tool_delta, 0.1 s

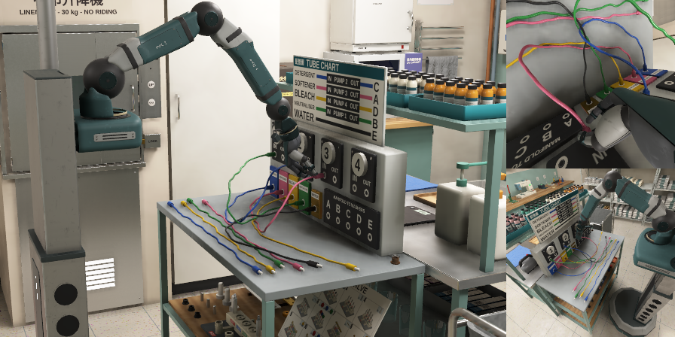R 184 529 2230, 72 62 -31, -29 68 68, 10, tips 15 29 124, 15 64 125, 7 44 69. Camera 707, 0 22 98, 100 0 0

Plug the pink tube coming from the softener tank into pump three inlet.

R500500500500500500494t500504500i501495500m500500505
